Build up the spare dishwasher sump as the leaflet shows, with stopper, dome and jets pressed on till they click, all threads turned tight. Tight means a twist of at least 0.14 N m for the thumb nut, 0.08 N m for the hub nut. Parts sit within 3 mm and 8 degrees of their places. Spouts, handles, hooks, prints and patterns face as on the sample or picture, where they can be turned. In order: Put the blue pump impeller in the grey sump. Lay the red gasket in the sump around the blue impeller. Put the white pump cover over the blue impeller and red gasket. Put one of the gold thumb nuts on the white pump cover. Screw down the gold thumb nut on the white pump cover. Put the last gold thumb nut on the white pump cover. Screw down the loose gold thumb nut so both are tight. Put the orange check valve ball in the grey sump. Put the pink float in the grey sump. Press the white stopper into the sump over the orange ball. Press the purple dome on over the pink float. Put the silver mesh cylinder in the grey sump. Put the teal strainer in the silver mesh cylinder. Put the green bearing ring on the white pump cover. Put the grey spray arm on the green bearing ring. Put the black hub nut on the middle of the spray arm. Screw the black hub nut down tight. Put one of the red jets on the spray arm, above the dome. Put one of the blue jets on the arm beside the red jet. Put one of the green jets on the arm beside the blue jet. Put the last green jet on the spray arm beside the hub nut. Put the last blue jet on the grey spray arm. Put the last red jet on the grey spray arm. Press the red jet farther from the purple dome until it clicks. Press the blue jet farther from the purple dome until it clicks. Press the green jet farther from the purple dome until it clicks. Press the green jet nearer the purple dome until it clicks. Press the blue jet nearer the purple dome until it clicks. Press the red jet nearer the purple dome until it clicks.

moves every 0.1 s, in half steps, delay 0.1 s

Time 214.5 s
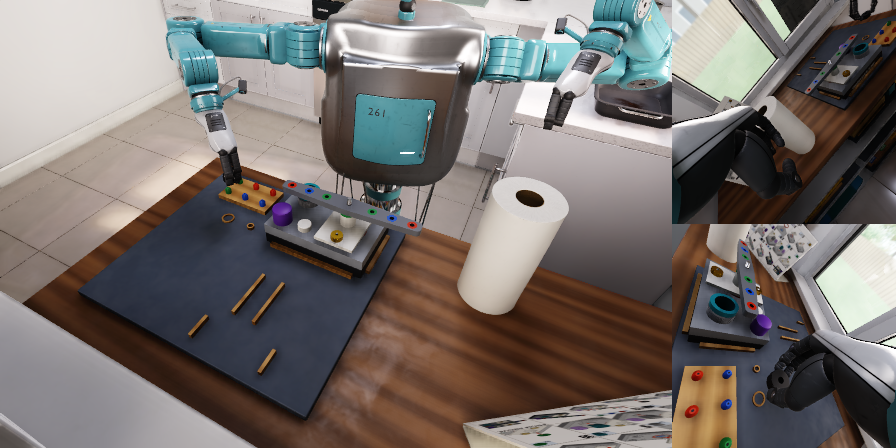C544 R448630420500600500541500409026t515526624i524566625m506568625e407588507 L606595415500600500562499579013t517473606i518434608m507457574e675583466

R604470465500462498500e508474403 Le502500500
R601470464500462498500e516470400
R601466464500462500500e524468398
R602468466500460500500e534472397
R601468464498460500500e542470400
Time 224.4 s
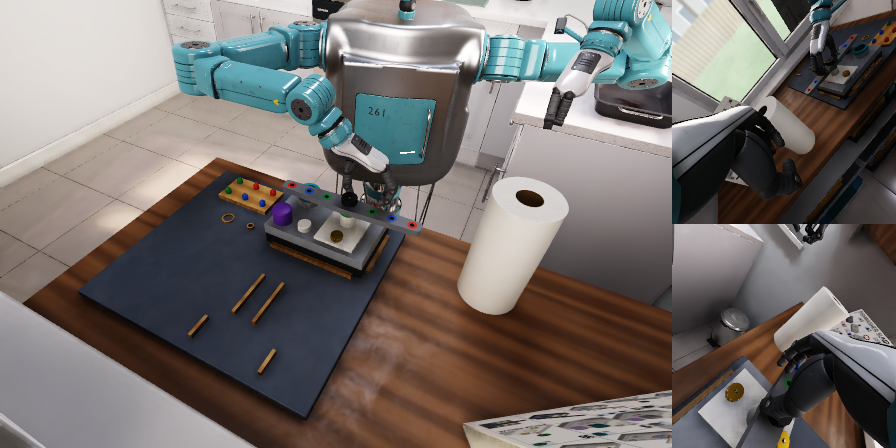C544 R520627399504600499594496467051t518511625i524577625m506578625e432582444 L606595416500600500562500579013t517473606i518434608m507457574e675583466

R507500459t496505500
R487500459
R471502466t493499500
R458504481t494495500
R456504500t496492500
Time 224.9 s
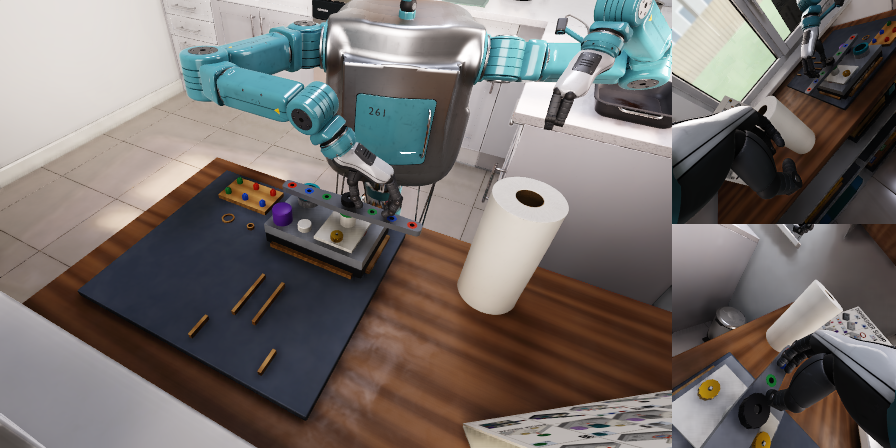C544 R519626391504600499594496467039t514523624i524577625m506578625e437583440 L607595415500600501562499579013t517473606i518434608m507457574e675583466

R461502517t499491500e470498525
R470500525t501493500e470494527
R473500516t503495500
R479500508500500502500t504498500
R489502515502500506500t503501500
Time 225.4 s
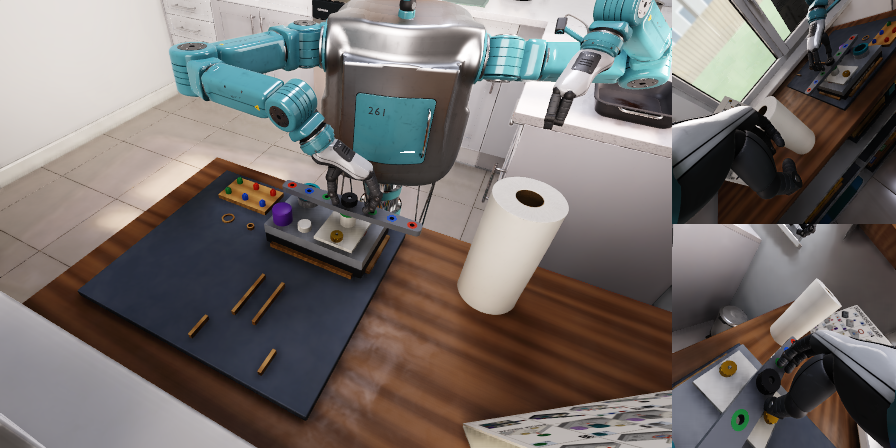C544 R510627394504600499594496467049t514513624i524577625m506578625e430584446 L606595416500600500562500579013t517473606i518434608m507457574e675583466

R500502524505498510500t502502500
R504500520503488508500
R503500508500482502500
hold
hold
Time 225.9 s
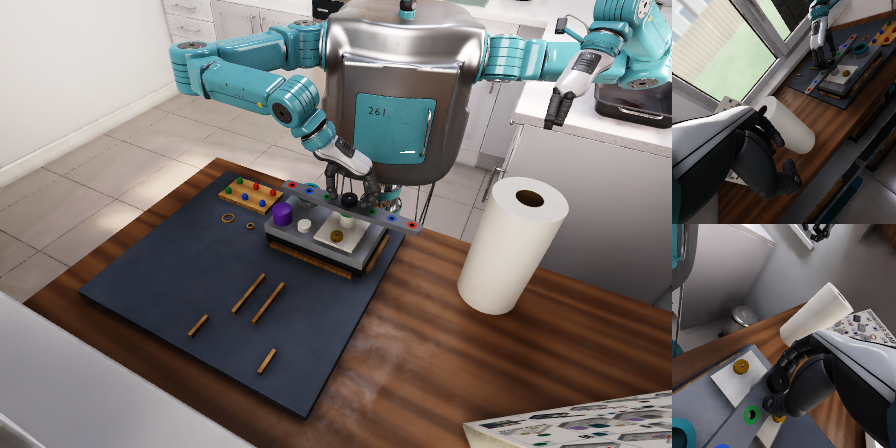C544 R510627398500600500597500475047t515515624i524577625m506578625e430583445 L606595415500600501562499579013t517473606i518434608m507457574e675583466

hold
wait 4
R500500498500508500500
R502500498500516500500
R508498497498514494500
R516496497495506490500
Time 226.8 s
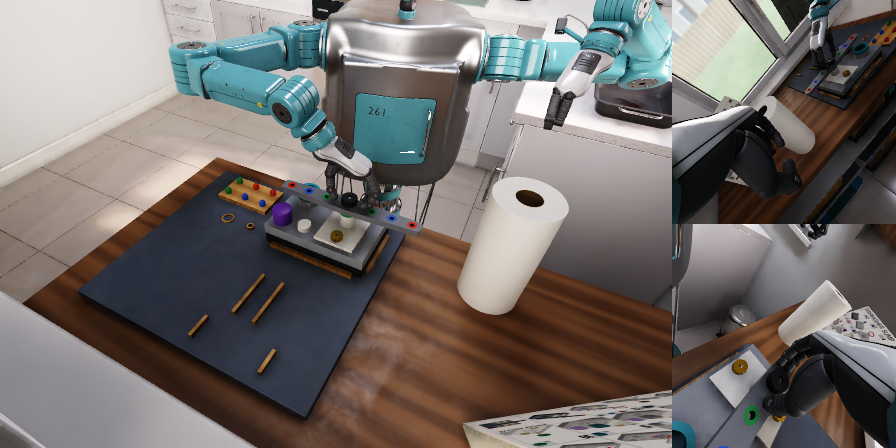C544 R510627398500600500595500469047t515515624i524577625m506578625e430583446 L606595415500600500562499579013t517473606i518434608m507457574e675583466

R523498508497500492500
R528498520
R538500517t500503500e513486489
R542500503e522490480
R537500483t499505500e528496476
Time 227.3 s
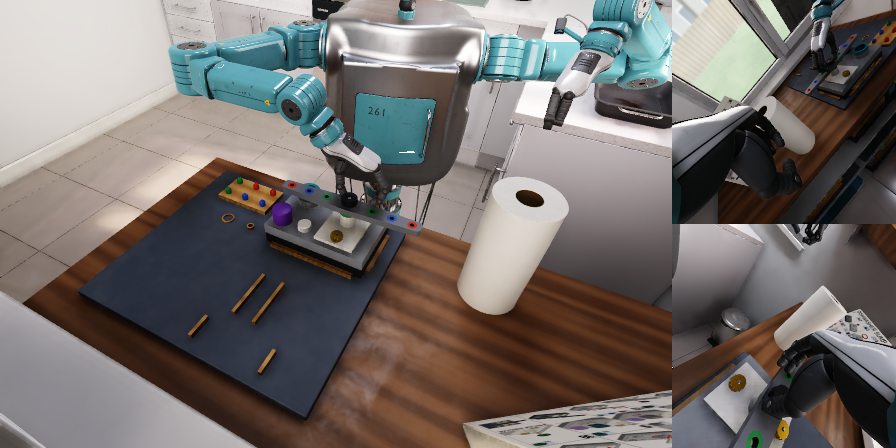C544 R518627400504600499595495468050t517512624i524577625m506578625e432582444 L606595416500600500562499579013t517473606i518434608m507457574e675583466

R525500468t498506500
R507500459t496504500
R490500457
R473502464t494498500
R460504479t495495500
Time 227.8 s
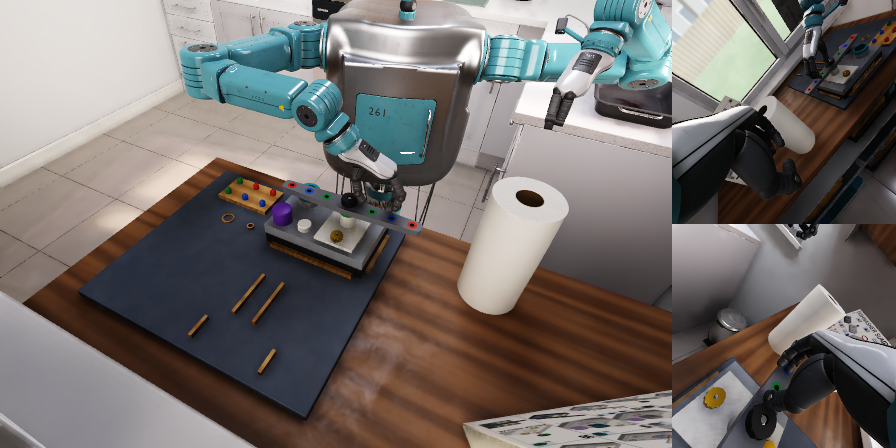C544 R521626392505600499595495468040t516522624i524577625m506578625e437583440 L607595415500600500562500579013t517473606i518434608m507457574e675583466

R456504500t497494501
R459502517t500493501
R474500530t502494501
R491500539
R509500537t503498500e487488513
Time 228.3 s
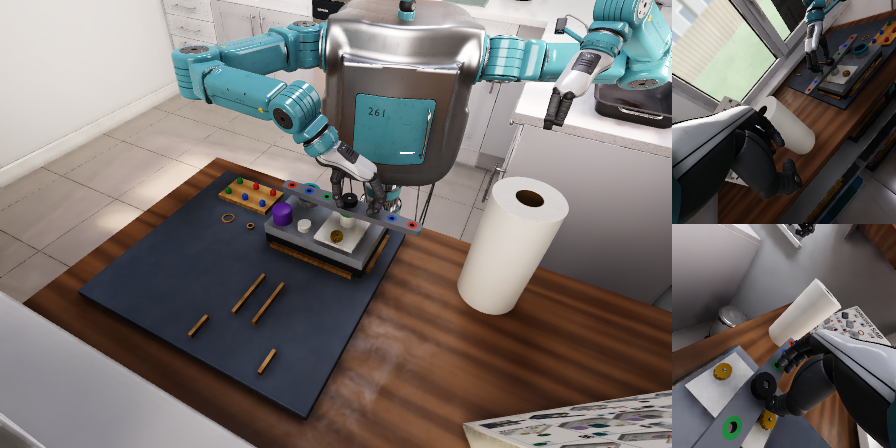C544 R512627395505600498595495468048t511514625i524577625m506578625e430584446 L606595415500600501562499579013t517473606i518434608m507457574e675583466

R523500530t504500500
R536498517t503502500
R542500503t503504499
R537500483t501505499
R525500468t499506499
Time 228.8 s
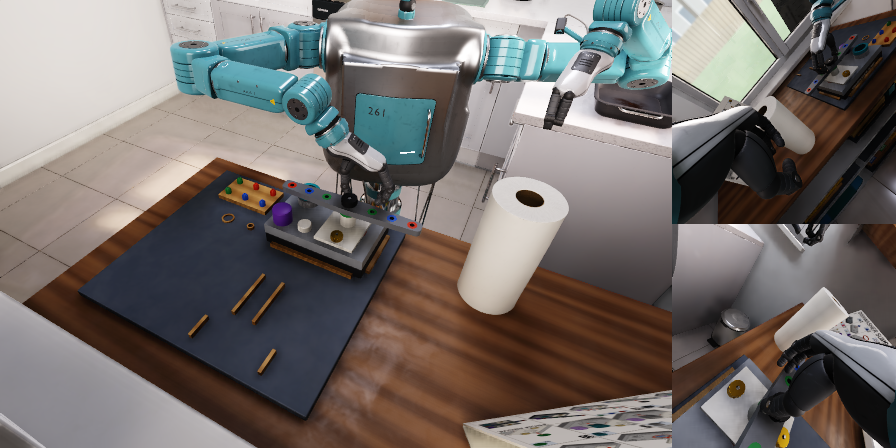C544 R519627400504600499595495468051t517511625i524577625m506578625e432582444 L606595416500600500562499579013t517473606i518434608m507457574e675583466

R509500459
R490500457t494502500
R471502466t493499500
R460504479t494496501
R456504500t496494501
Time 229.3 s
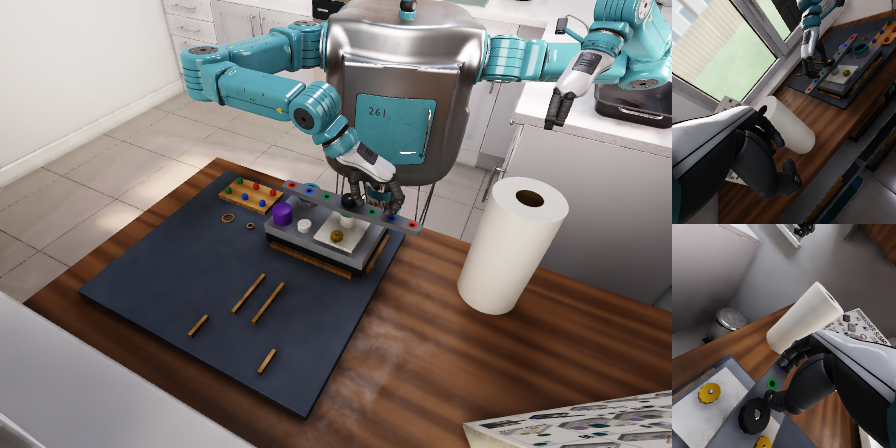C544 R519626391505600499595495468040t514522623i524577625m506578625e436584440 L607595415500600501562499579013t517473606i518434608m507457574e675583466

R459502517t499493501
R475500532t501494500e472494524
R491500539t503495500
R509500537
R519498533t504500500
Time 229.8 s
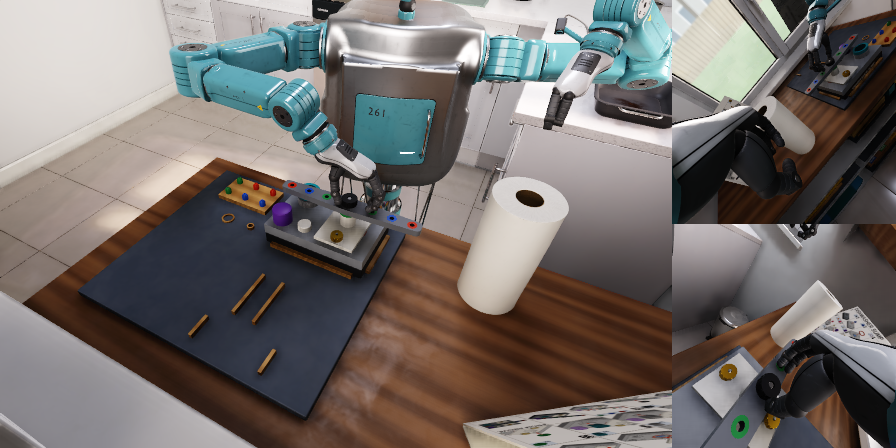C544 R512627396505600498595495468049t511513624i524577625m506578625e430584446 L606595415500600501562499579013t517473606i518434608m507457574e675583466

R512498527t503502500
R500500520t503504500
R479502494502500506500t501503500
R467504471503498510500
R478502472503490508500
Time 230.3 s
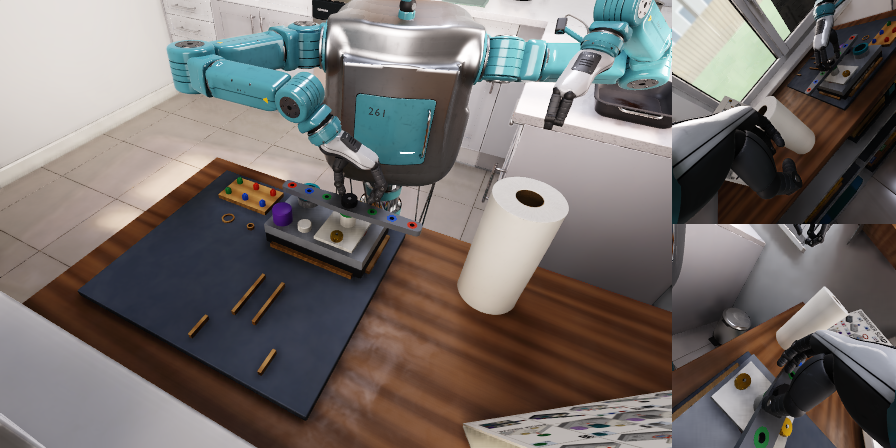C544 R512627400502600499595498468048t516515624i524577625m506578625e429583446 L606595416500600500562500579013t517473606i518434608m507457574e675583466

R491500489502484504500t499501500
R500500500500488500500
hold
R500500500
hold
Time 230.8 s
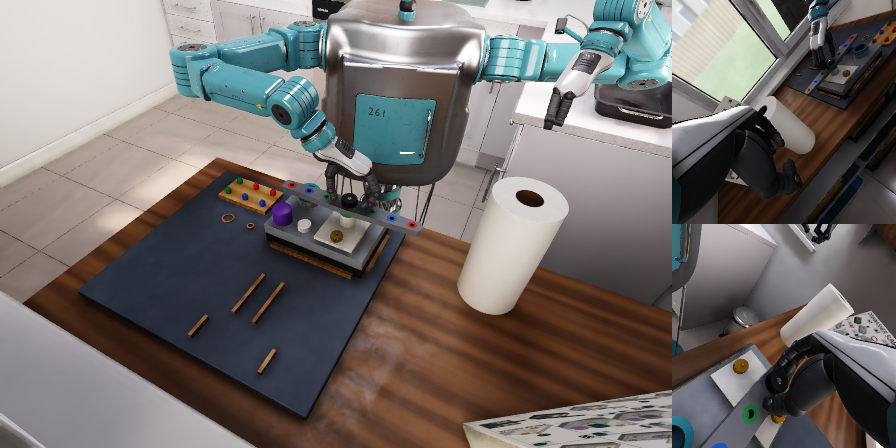C544 R510627398500600500597500476047t515515624i524577625m506578625e430584445 L606595415500600500562499579013t517473606i518434608m507457574e675583466

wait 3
Rt500505500i500495500m500496500
hold
Ri500495500m501496500
Rt500504500i500496500m501496500
Ri500496500m500496500
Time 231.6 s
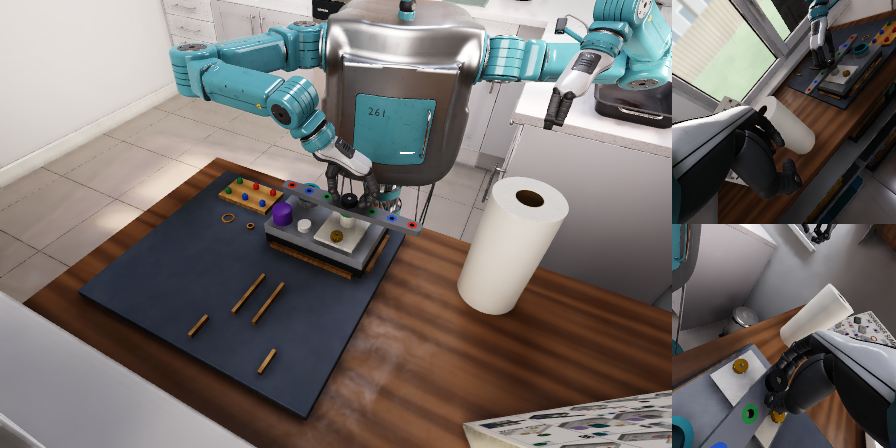C544 R510627398500600500597500476036t515521624i524571625m507573625e430584445 L606595415500600500562499579013t517473606i518434608m507457574e675583466

Rt500504500i500496500m500496500
Rt500504500i500496500m500496500
Rt500504500i500496500m500496500
Rt500499500i500501500m500496500
Rt500501500i500499500m499500500
Rt501514497i499493498m500495498
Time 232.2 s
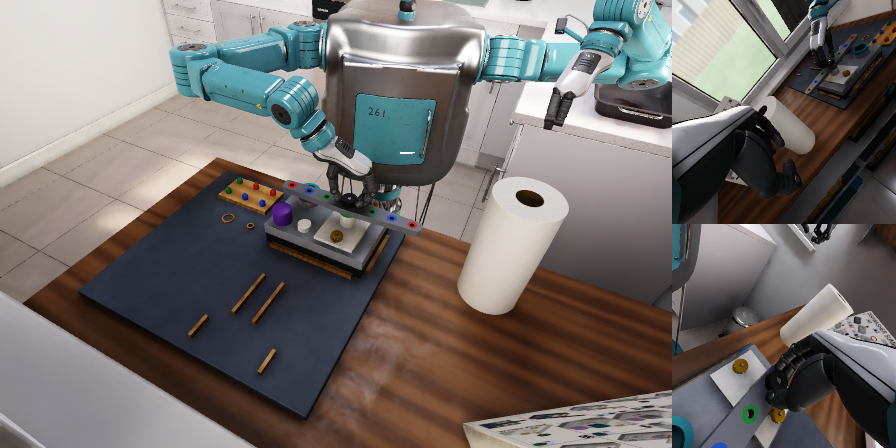C544 R510627398500600500597500476030t515523625i524568625m507567625e430584445 L606595415500600500562499579013t517473606i518434608m507457574e675583466

Rt503527492i498487497m499489496
Rm500489496
Rt503525492i498487496m500489496
R502500500500506500500t502525492m500489496
R502500500500522500500
R500500500500532500500e489480513
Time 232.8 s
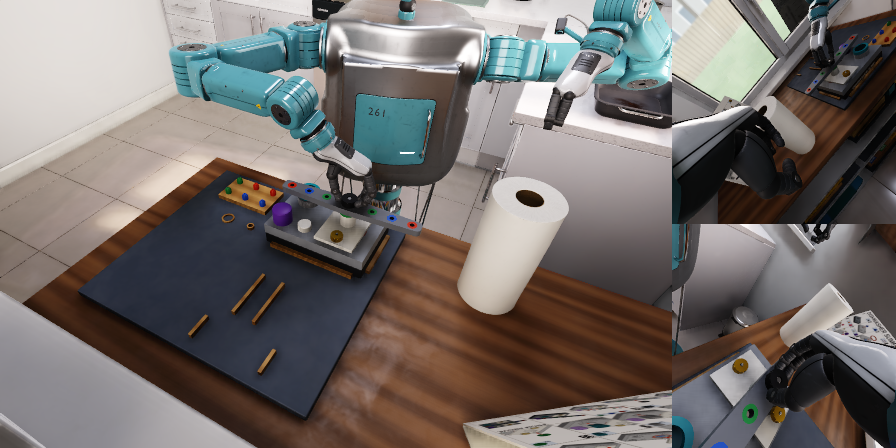C544 R510627397500600500596500472025t515526624i523566625m507566625e430583446 L606595415500600501562499579013t517473606i518434608m507457574e675583466

R500500500500536500500
R500500500500538500500
R500500500500538500500t504525492
R500498500500536500500
R500500500500536500500
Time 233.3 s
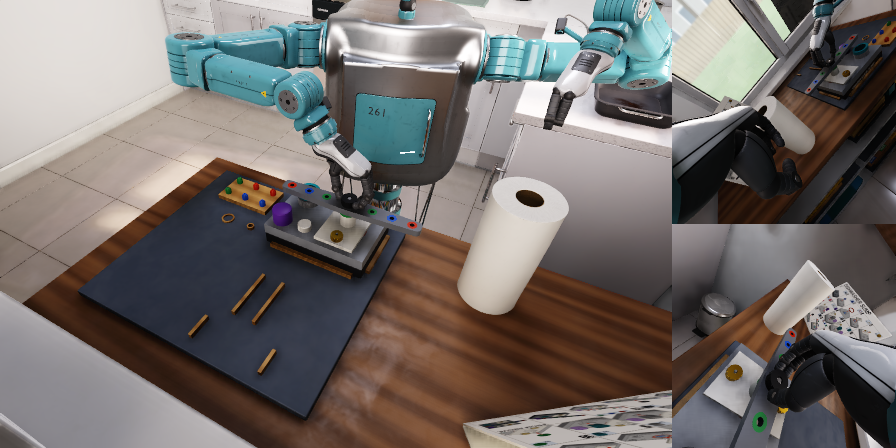C544 R510627398500600500582500443025t513526624i524566625m507566625e428579448 L606595415500600501562499579013t517473606i518434608m507457574e675583466

R500500498500538500500t505529490i498486496m499487495
R500498498500538500500t506532488i498484495m499485494
R500498498500538500500t507535486i498483494m499484493e510482495
R500500498500538500500
R500500498500538500500
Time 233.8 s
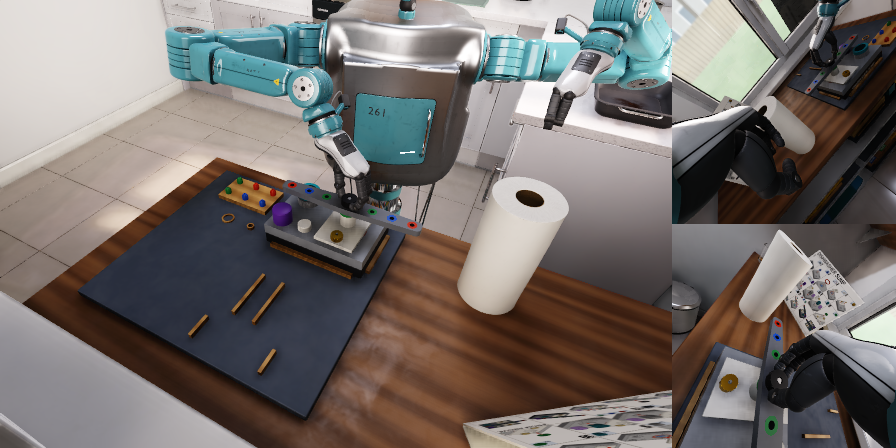C544 R510627398500600500561500421025t513526624i524565625m506566625e429576448 L606595416500600501562499579013t517473606i518434608m507457574e675583466

R500498498500538500500
R500498498500532500500
R498498498500522500500t512535486m499483493
R498498496500516500500
R500500500500496500500
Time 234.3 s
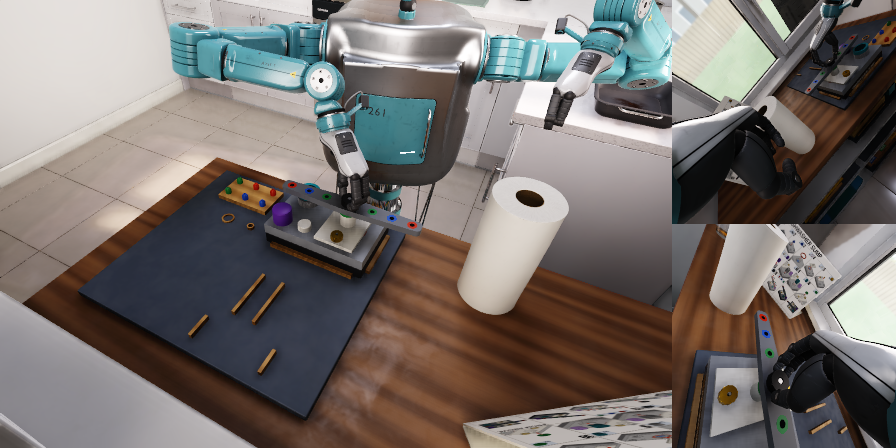C544 R510627398500600500536500407023t508527624i525564625m506566625e432574445 L607595415500600500562499579013t517473606i518434608m507457574e675583466

Rt515535486
hold
Rt515535485
hold
Rt510522493i497491497m500489496
Rt501504500i499498500m500498500
Rt499499500i500501500m500501500
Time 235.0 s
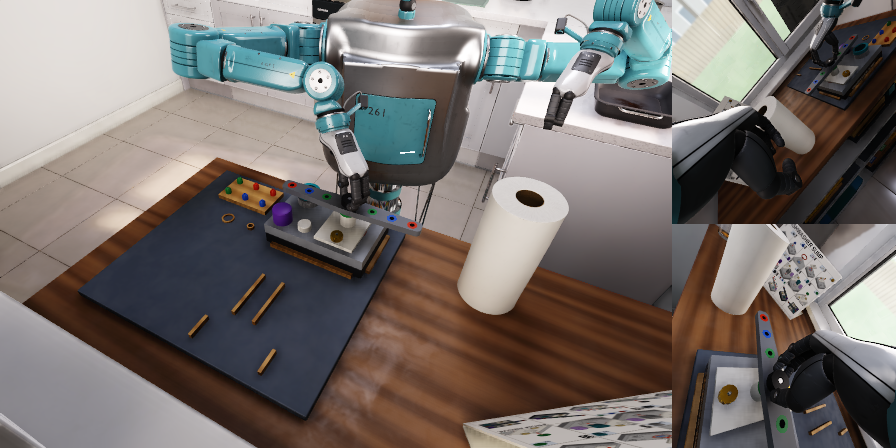C544 R510627398500600500539500408024t510526624i525564625m506567625e431574446 L606595415500600500562499579013t517473606i518434608m507457574e675583466

Rt499499500i500501500m500501500
Rt500499500i500502500m500502500
Rt501498500i500502500m500502500
Rt503493500i500508500m500507500
Rt504493500i499509500
Rt504496500i499506500m500503500
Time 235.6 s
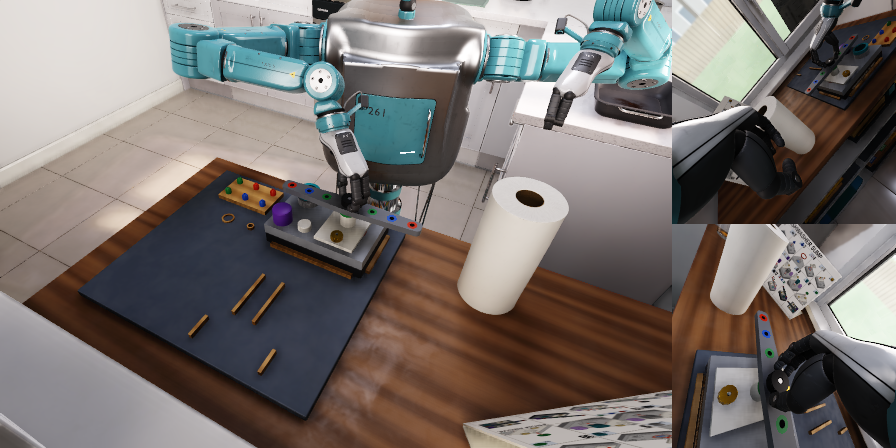C544 R510627398500600500539500408037t511520624i525571625m506573626e431574446 L606595415500600501562499579013t517473606i518434608m507457574e675583466

Rt503500500i499502500
hold
hold
R500482500t501502500i499500500m500499499
R496464502500498500500t501506499i499498500m500497499
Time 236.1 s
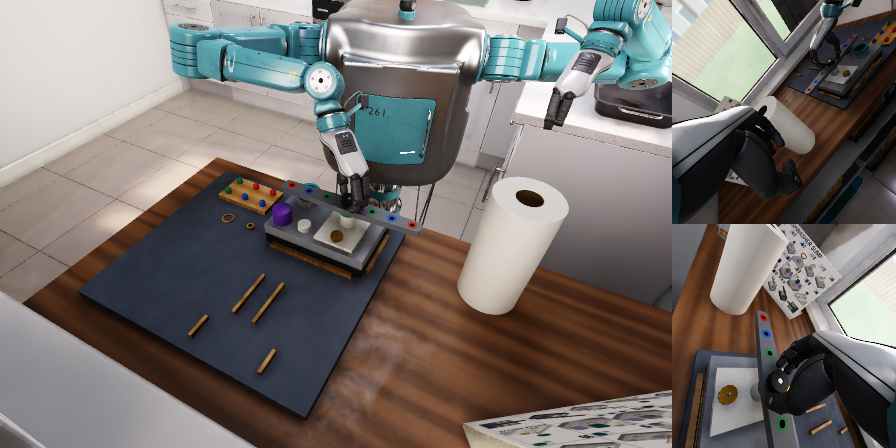C544 R510627398500600500539500408041t514519624i524575625m506574625e431574446 L606595415500600501562499579013t517473606i518434608m507457574e675583466

R476460520500488500500t501502500i499500500m500499500
R451470538500478500500t500499500i500499500
R432488554500470500500m500501501
R425504560500466500500
R423512562500464500500e434528600
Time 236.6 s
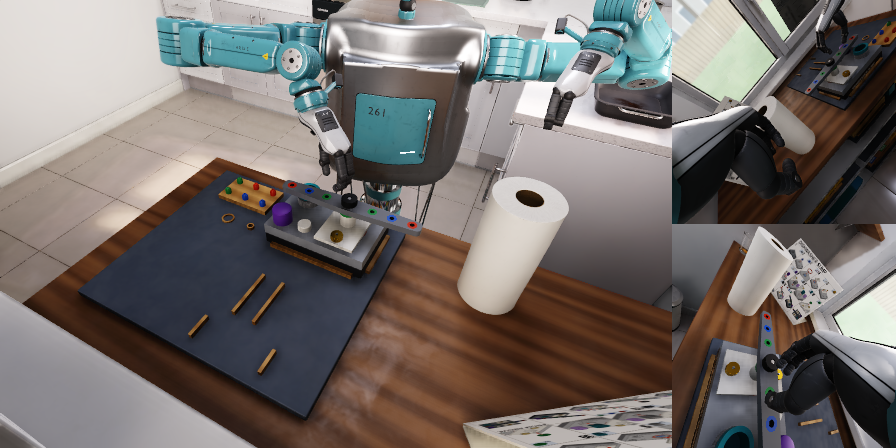C544 R497620408500600500557500418038t515520624i524574625m506574626e418576462 L606595415500600500562500579013t517473606i518434608m507457574e675583466

R423514564502464500500e442528605
R423512564502464500500e454530606
R423514562502464500500
R423516562500462502500
R423524562500464502500
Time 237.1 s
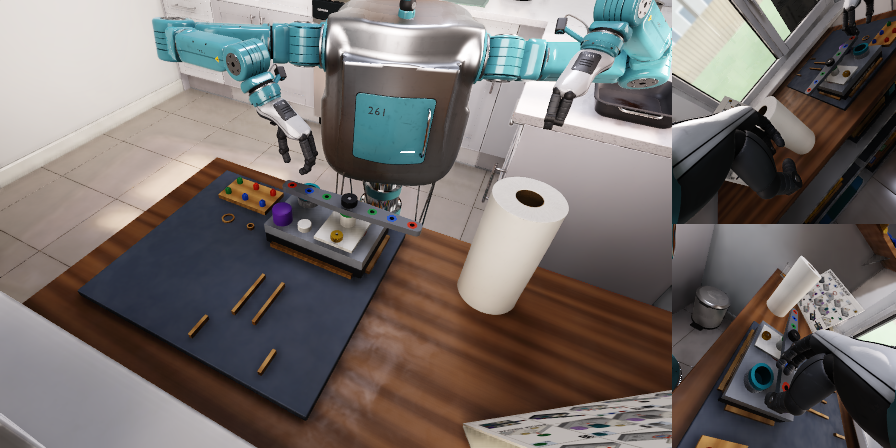C544 R479624424501600500578499438038t515520624i524573625m506574626e409582485 L606595415500600500562500579013t517473606i518434608m507457574e675583466

R430542556502468500500
R440564549502472500500
R459580533502480502500
R475584518502488502500
R491568507500494502500
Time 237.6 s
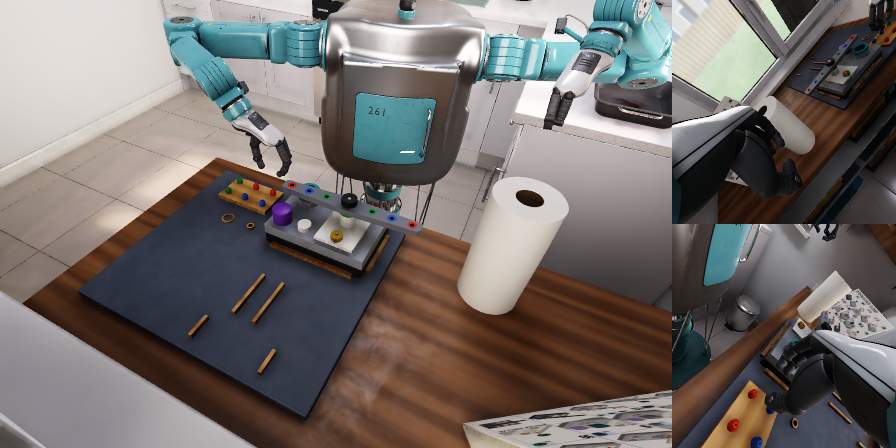C544 R465638436501600500591499458038t515520624i524573625m506574626e407588505 L606595416500600500562500579013t517473606i518434608m507457574e675583466

R496548502
R500524502
hold
hold
hold
hold
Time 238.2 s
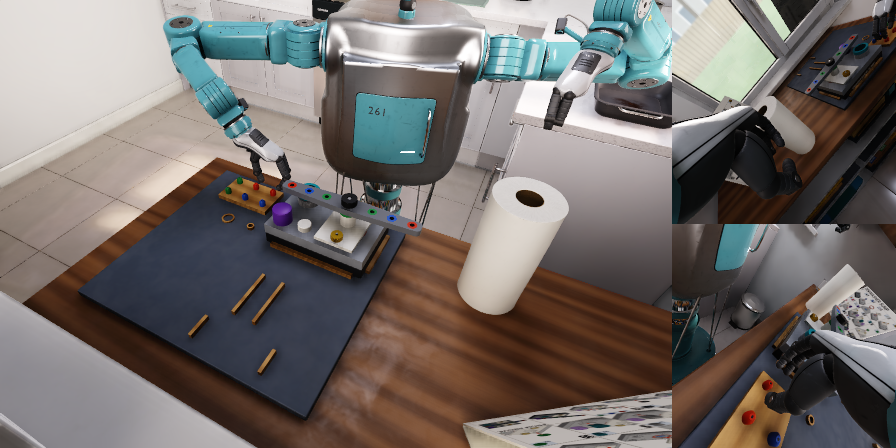C544 R464647437500600500591500460038t515520624i524573625m506574626e407589506 L606595415500600500562499579013t517473606i518434608m507457574e675583466

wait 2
Rt500504500i500496500m500494499
hold
Ri500496501m500495500
Rt500503500i500496500m500497500
Rt500503500
hold
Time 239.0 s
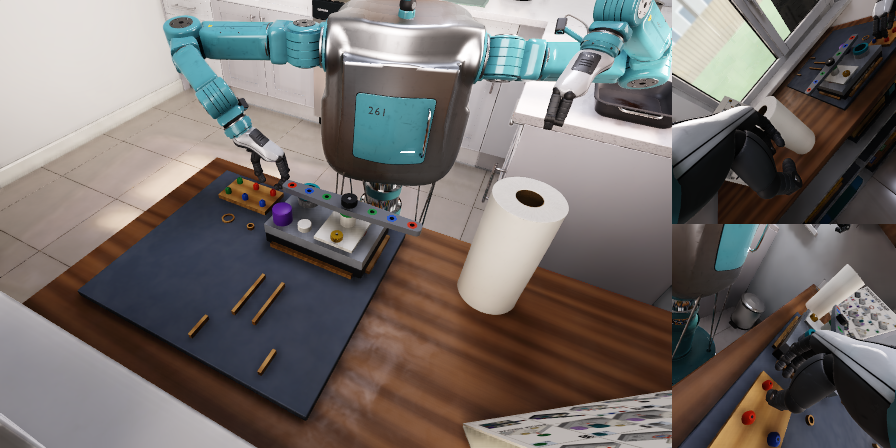C544 R464647437500600500591500460028t515524624i524568625m506567625e407589506 L606595415500600500562499579013t517473606i518434608m507457574e675583466

Ri500498500m500498500
Rt501511498i499494499m500494498
Rt500501500i501500500m500499500
Rt501508498i500496499m500497499
R500508498t500496501i500503501m500504501
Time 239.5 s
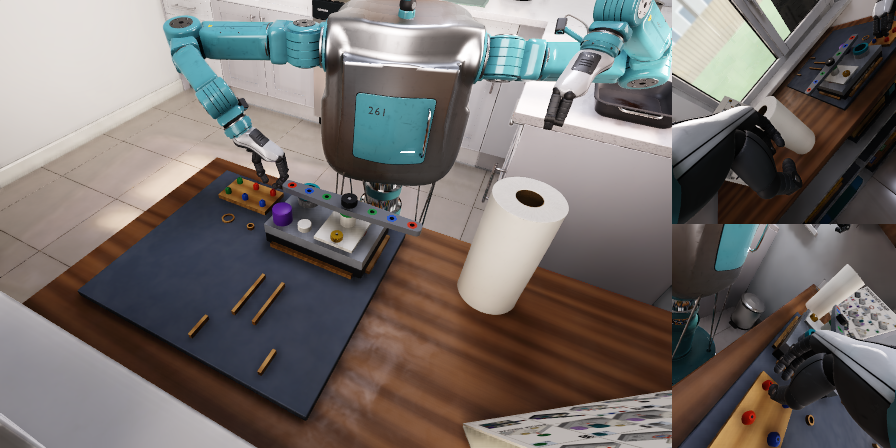C544 R464647437500600500591500460018t515531623i524564625m506563624e407589506 L606595415500600500562499579013t517473606i518434608m507457574e675583466

R500522498
R500532500
R500534500
R500526500
R500512500
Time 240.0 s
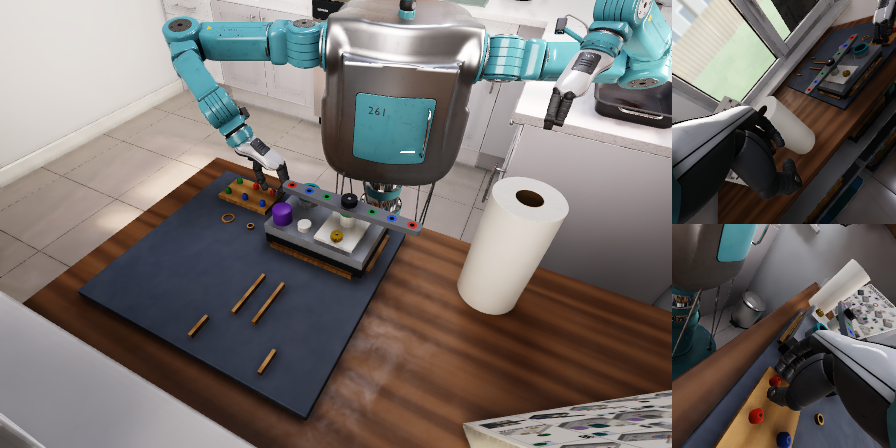C544 R464653437500600500591500460023t515528624i523566626m506567625e407590505 L606595415500600500562499579013t517473606i518434608m507457574e675583466

hold
hold
R500502500t500504500i501494500m500496500
hold
Rt500504500i500494499m500495500
Rt500504500i500493499m500495500
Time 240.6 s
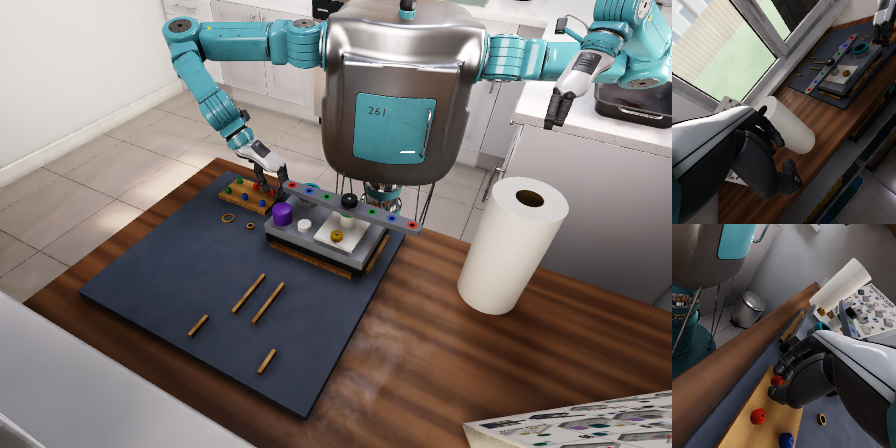C544 R464654436500600500591500460016t516531624i524562626m506563625e407590504 L607595415500600500562499579013t517473606i518434608m507457574e675583466

Rm500495500
Rt500503500i500496500m500495500
Rt500504500i499496500m500495500
Rt500505500i499501500m501500500
Rt500503499i499499499m500499499
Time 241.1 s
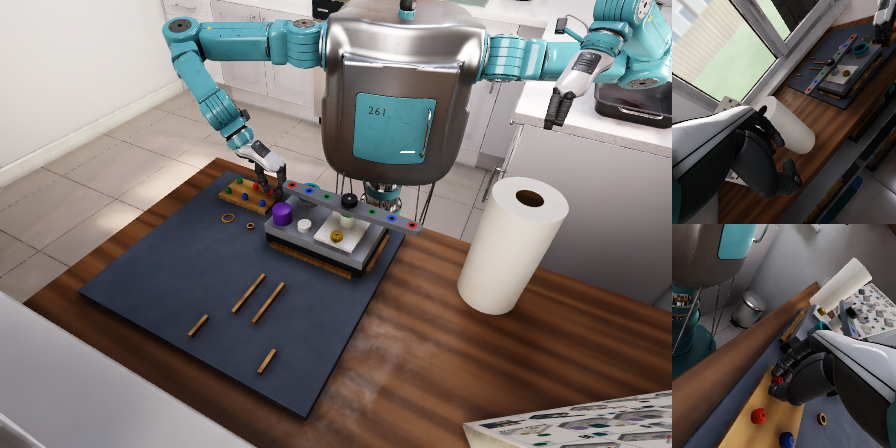C544 R464654437500600500591500460009t515533625i524556626m506557626e407590504 L607595415500600500562500579013t517473606i518434608m507457574e675583466

Rt500507498i499497499m500497498
R500492500
R500472500i500496499m500496498
R502446496
R505422494502502500500
